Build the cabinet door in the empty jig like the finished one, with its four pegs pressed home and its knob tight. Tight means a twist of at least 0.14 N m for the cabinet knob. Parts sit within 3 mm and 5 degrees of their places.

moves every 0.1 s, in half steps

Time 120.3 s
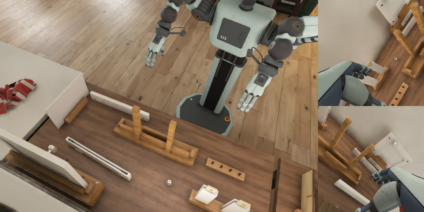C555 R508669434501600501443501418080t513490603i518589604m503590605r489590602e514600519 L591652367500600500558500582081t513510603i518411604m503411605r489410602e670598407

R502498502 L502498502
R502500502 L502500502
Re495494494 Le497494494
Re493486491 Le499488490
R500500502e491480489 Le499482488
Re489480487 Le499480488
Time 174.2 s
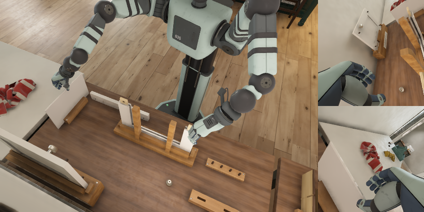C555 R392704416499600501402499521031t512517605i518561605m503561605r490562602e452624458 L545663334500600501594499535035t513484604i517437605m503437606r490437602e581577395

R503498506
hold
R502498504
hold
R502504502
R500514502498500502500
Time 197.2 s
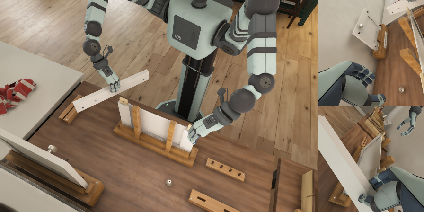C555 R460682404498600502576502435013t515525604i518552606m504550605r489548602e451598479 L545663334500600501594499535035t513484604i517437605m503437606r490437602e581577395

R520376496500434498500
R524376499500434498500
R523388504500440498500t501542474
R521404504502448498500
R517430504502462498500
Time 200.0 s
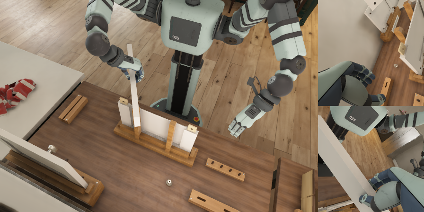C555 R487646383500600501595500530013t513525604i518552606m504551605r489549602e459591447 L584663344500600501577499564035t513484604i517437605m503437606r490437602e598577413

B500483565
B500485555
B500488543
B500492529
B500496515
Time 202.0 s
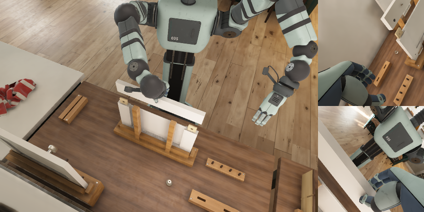C555 R509663373500600501533499595013t512525604i518551606m504551605r489550602e481604417 L604663355499600501563499577035t513484604i517437605m503437606r490437602e605577426

R496510500500488500500
R496510500
R496512502
R496510502
R498506502
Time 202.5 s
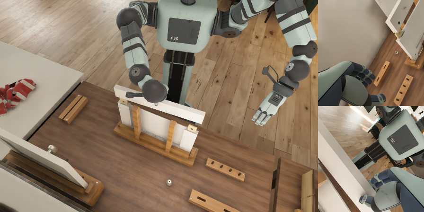C555 R509667372500600501527499596013t512525604i518551606m504551605r489550602e482607416 L604663355499600501563499577035t513484604i517437605m503437606r490437602e605577426

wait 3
Rt504542475
R496496504
R494496505
hold
hold
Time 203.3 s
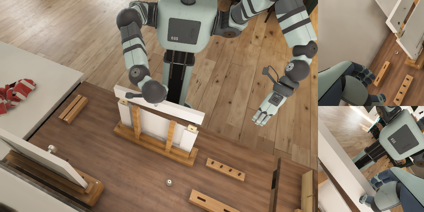C555 R508667372500600501528499596013t512525604i518551606m504551605r489550602e482607416 L604663355499600501563499577035t513484604i517437605m503437606r490437602e605577426

hold
R498502500498504500500
R498508498498506502500
R498512496500508502500
R498512496500508502500
hold
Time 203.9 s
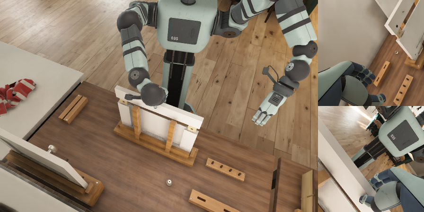C555 R508669370498600501533500594013t512525604i518551606m504551605r489550602e482609415 L604663355499600501563499577035t513484604i517437605m503437606r490437602e605577426

R498500502
hold
hold
R498504504500500498500
R498512504
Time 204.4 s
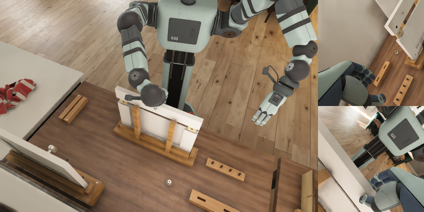C555 R508670370498600501533500594013t512525604i518551606m504551605r489550602e482610415 L604663355499600501563499577035t513484604i517437605m503437606r490437602e605577426

R496520504
R496524504
R498528504
R500526504
R498520504
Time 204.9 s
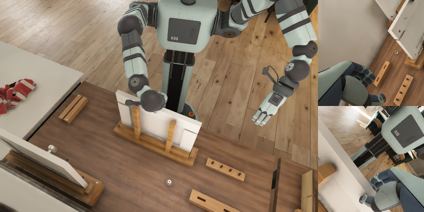C555 R508677370499600501533499594013t512525604i518551606m504551605r489550602e483612414 L604663355499600501563499577035t513484604i517437605m503437606r490437602e605577426

R498514504
R498506504
hold
R496498504
hold
Rt503534484i499479490m500491496r501493497
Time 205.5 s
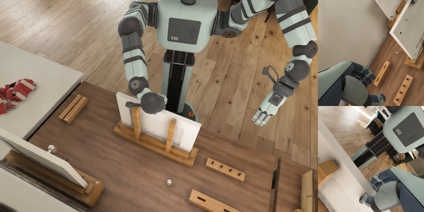C555 R508680370499600501533500594013t512525604i518551606m503551605r489550602e483613413 L604663355499600501563499577035t513484604i517437605m503437606r490437602e605577426

Rt500512497i499492498m500497499r500498499
Rt500499500i501500500m501500500r500501500
Ri501501500m501501500
R498500504i501501500m500501500r500501500
Rt500501500i501501500m500501500r500501500
R498496504t500498500i501503500m500503500r500503500
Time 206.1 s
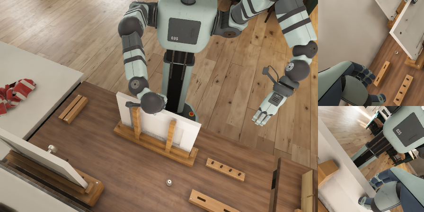C555 R508680370499600501533500594018t512522605i517554606m504553606r489551602e483613413 L604663355499600501563499577035t513484604i517437605m503437606r490437602e605577426

R498482504t500495499i501506499m500507499r500508500
R498468504t500492499i500509499m500509499r500510500
R498462504t500493500i500508500m500509500r501510500
R498464504
R498476504t500499500
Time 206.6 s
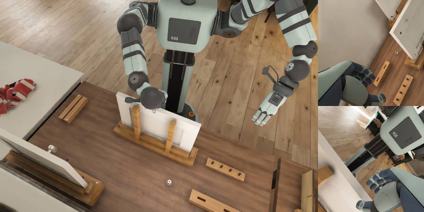C555 R508673370499600501533500594035t512515604i518563605m504563605r489563603e482610414 L604663355499600501563499577035t513484604i517437605m503437606r490437602e605577426

hold
hold
hold
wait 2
Lt500503501i500496501m501498500r500501500
Lt500511502i501488502m501492501r500511495
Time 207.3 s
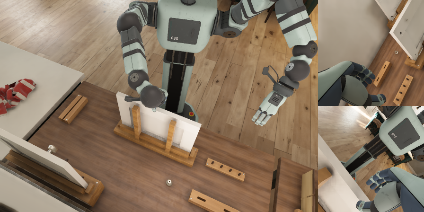C555 R508671370499600501533500594037t512515604i518564606m504564605r490564602e482610415 L604663355499600501563499577039t513486605i517434606m503436606r490437602e605577426

Lt500519501i502481501m501483501r501526480
Lt500521498i502482499m502478500r502527464
Lt500516497i502486497m502482498r502516462
Lr501505474
hold
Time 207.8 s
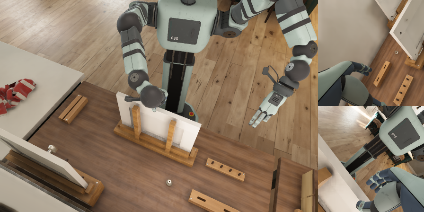C555 R508671370499600501533500594037t512515604i518564606m504564605r490564602e482610415 L604663355499600501563499577081t513510603i520412604m506411605r492466558e605577426

Lm500498500r500500496
L496502502t500499500i500505501m500503500
L492516499500498500500t500495501i500509501m500506500
L487534493500496500500t500492501i500511501m500510500
L479560488500494500500t500490501i500511500m500511500
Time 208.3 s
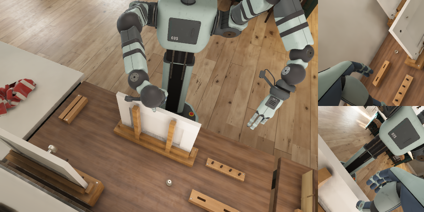C555 R508671370499600501533500594037t512515604i518564606m504564605r490564602e482610415 L603667354499600501562499578075t513506604i520420605m506417605r492466556e604578424

L472584483500492500500t500489500i500510500m500511500
L468600479500490500500t500489500i500511500m500511500
R498498502 L463608478498488498500t500489500i500511500m500511500
L459612476498488498500t500489500i500511500m500511500
L457612479498488500500t500489500i500511500m500511500
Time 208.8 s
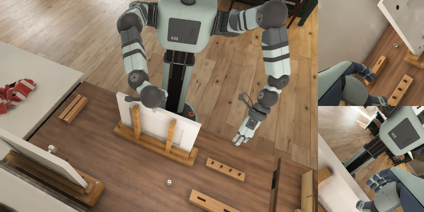C555 R508671370499600501533500594037t512515604i518564606m504564605r490564602e482610415 L593697347499600501554499584038t513488605i520438605m505436605r492466556e600592409

L457612479498488500500t500490500i500505500m500507500
L457610477498488500500t500491500i500504500m500505500
L457610479500488500500t500497500m500504500
L460610480498488498500t500501500i500501500m500501500
L468602485498490498500t501490498i499506499m500505499r500500499
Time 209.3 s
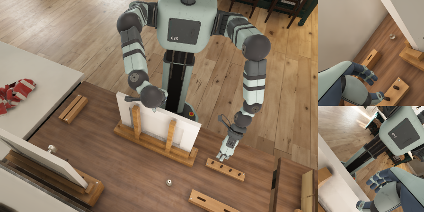C555 R508671370499600501533500594037t512515604i518564606m504564605r490564602e482610415 L583727341500600501544499590024t513480605i520444605m505443605r492466556e593615396

L479590492498490500500t500499500i500501500m500501500
L490568497t500494499i500502499m500503499
L496544500t499503501i500497501m500499501
L498518502i500498500r500500501
L500504504
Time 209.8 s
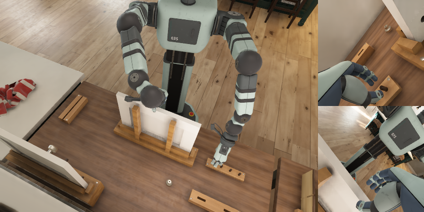C555 R508671370499600501533500594037t512515604i518564606m504564605r490564602e482610415 L580740340499600500541500591020t513477605i520444605m505444605r492466555e592630393

Lt500501500m500499500
hold
L498498502t500497500i500501501m500503500
L498506502t500494500i500504500m500505500
L498514502500500498500i500505500m500505500
L498520502t500495500i500506500m500506500
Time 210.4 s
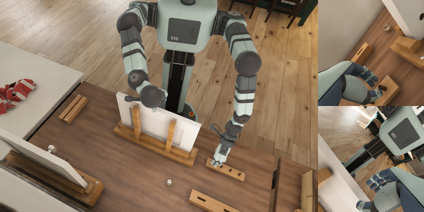C555 R508671370499600501533500594037t512515604i518564606m504564605r490564602e482610415 L581742340500600500541500591013t513473605i520447605m505448605r492466556e592631393

L498520502t500495500i500505500m500506500
L500518502t500495500i500505500m500506500
L500514502t500495500i500506500m500506500
Lt500498499i500502499m500501499
L498502502t501493497i499503498m500502498r500500498
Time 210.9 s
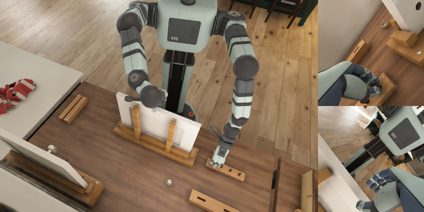C555 R508671370499600501533500594037t512515604i518564606m504564605r490564602e482610415 L580746340500600500541500591003t512469605i521453606m506456606r492466556e591635392

Lt502488495i498505497m499503497
Lt502487495i498507497r500500497
Li498508497
Lt502490497i498509497m500501500r500500498
Lr500500498
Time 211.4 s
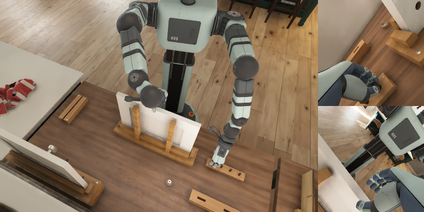C555 R508671370499600501533500594037t512515604i518564606m504564605r490564602e482610415 L580747340500600500541500591000t512466603i520451606m505457603r492466553e591636392

Lr500500498
hold
Li498510496r500500498
L500496502
L500482502
L500466504500498502500t503490496r500499498
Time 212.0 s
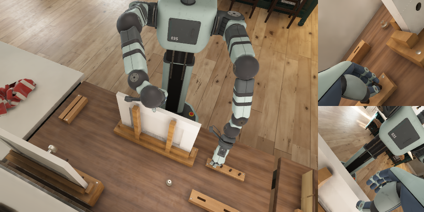C555 R508671370499600501533500594037t512515604i518564606m504564605r490564602e482610415 L580746340500600500541500591000t512466604i520452605m505457604r492466550e591634392

L499460506501490512500
L499462510502480522500
L494464519506468536500
L487462530509460547500i498510496r500499499
L478464539512458551500
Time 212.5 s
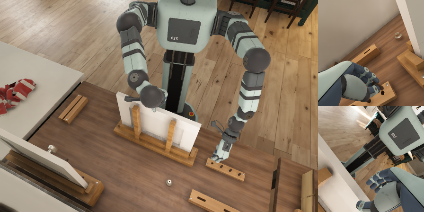C555 R508671370499600501533500594037t512515604i518564606m504564605r490564602e482610415 L578735344475597502520503598000t512466604i520452605m505457604r492465548e600626394

L467466546516460553500
L455468551518462554500
L446470554520462554500
L436472555522464554500
L428472556526466553500
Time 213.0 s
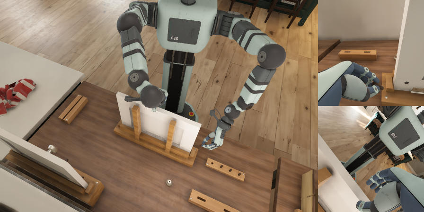C555 R508671370499600501533500594037t512515604i518564606m504564605r490564602e482610415 L565726357432573500486486598000t512466604i521452605m505457604r492464547e612624396

L420472557528468553500
L412470556528468555500
L408470557528468555500t504490497i497511496
L404468557530470553500
L402466557532472551500m500500501
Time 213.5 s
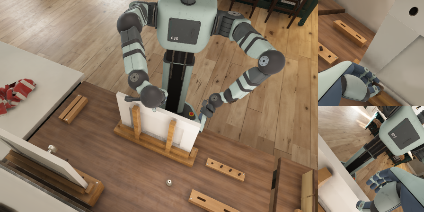C555 R508671370499600501533500594037t512515604i518564606m504564605r490564602e482610415 L541717371406533490474450582000t512466604i520452606m505457604r492464547e614632396

L398464558534472553500
L398464556536472552500
L398462556536472550500
L400460555538470548500
L400458555540470548500
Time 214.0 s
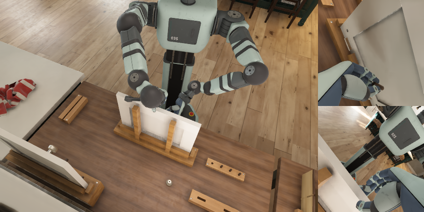C555 R508671370499600501533500594037t512515604i518564606m504564605r490564602e482610415 L514706385405495469487416553000t512466604i520452606m505457605r492464547e603645393

L405456555539470546500
L411458552539472544500
L421460547539472542500
L428460544538472538500
L434460542540470538500
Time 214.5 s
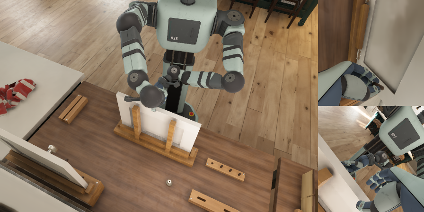C555 R508671370499600501533500594037t512515604i518564606m504564605r490564602e482610415 L492694397423478440513403518000t512466604i520452606m505457605r492464547e587661396

L440460539544468535500
L447464532546466533500
L456468523548466531500
L465474510545468527500t504492497i498510496m501499500
L475482497538472520500t504494497i498509496m501498500
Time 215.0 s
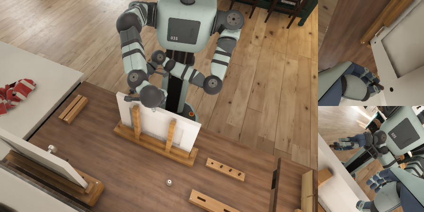C555 R508671370499600501533500594037t512515604i518564606m504564605r490564602e482610415 L479686402451492413541410485000t512466604i520452606m505457605r492464547e572680409

L484492482523484511500t503494498i498509497
L489498475
L496500482
L499498494498500500500
hold
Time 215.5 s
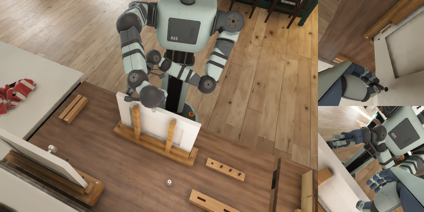C555 R508671370499600501533500594037t512515604i518564606m504564605r490564602e482610414 L477685397458500409546414479000t513467604i520452606m505456604r492464547e569687416

hold
hold
hold
L504498504
hold
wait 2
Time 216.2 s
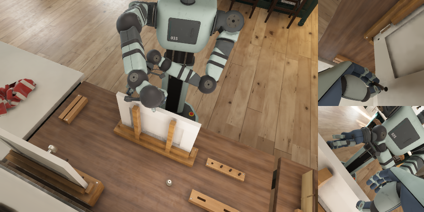C555 R508671370499600501533500594037t512515604i518564606m504564605r490564602e482610415 L477685397458499409546414479000t513467604i520452606m505456604r492464547e570686415

L502498502502500500500
L502496500506498497500
L502494498509498495500
L502494496511498495500
L500494496511498495500
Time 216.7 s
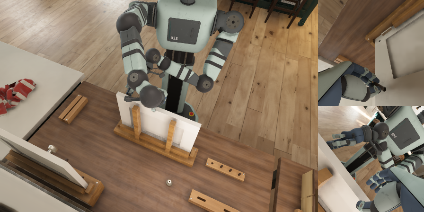C555 R508671370499600501533500594037t512515604i518564606m504564605r490564602e482610415 L477684396460506409544414475000t513467604i520452606m505456604r492464547e568690420

L499496494508500497500
L499498494504500500500
L499498492
L497498490
L495498489
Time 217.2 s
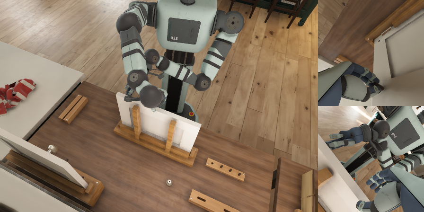C555 R508671370499600501533500594037t512515604i518564606m504564605r490564602e482610415 L476684393460510409543414471000t513467604i520452606m505456604r492464547e565692424

L495498489
L494498487t503492497
hold
Lm500501500
Lt502491497i498509496m500502500
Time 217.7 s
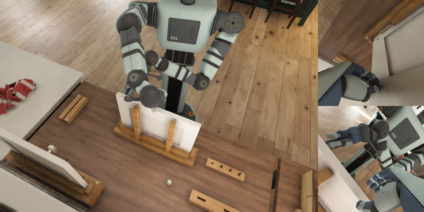C555 R508671370499600501533500594037t512515604i518564606m504564605r490564602e482610414 L475684392460510409543414471001t514467604i520452606m506455605r492464547e564693425

Lt502490496i498510495m500503499
Li497510496
hold
Le506500495
hold
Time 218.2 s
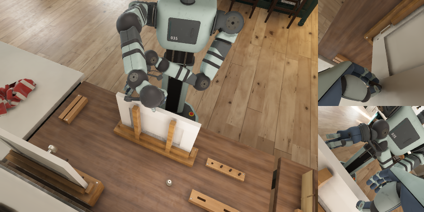C555 R508671370499600501533500594037t512515604i518564606m504564605r490564602e482610414 L475684392460510409543414472000t514467604i520452606m506456605r492464547e565693425

L502498500
L502498500500500500500e504498496
Lt501490497i499510496m499500500e505496491
hold
L502500500500504500500
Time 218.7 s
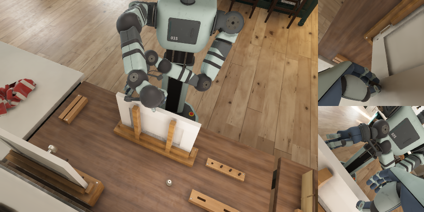C555 R508671370499600501533500594037t512515604i518564606m504564605r490564602e482610414 L475684392460510409543414471000t513466604i521453605m505455605r492464547e566692423

L502500502500508500500
L502500504500508500500t501489496i498506498m500506497
L502498504500508500500
L502498504500508500500
L500498502500506500500
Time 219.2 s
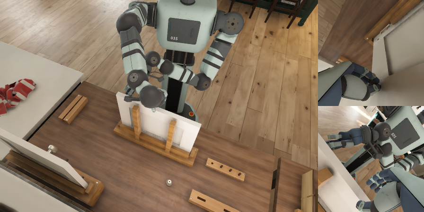C555 R508671370499600501533500594037t512515604i518564606m504564605r490564602e482610414 L475684392453511412541414468000t513464603i521452606m504458604r492464547e566695427

L498500498
L498500496
L497498494
L497498494
hold
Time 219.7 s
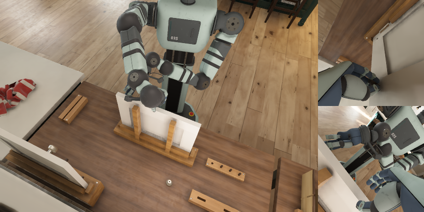C555 R508671370499600501533500594037t512515604i518564606m504564605r490564602e482610414 L475684390453510412540414468000t513464603i521452606m504459603r492464547e566695428

hold
hold
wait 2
Le501492488
Le500486480
L502498500e498484480
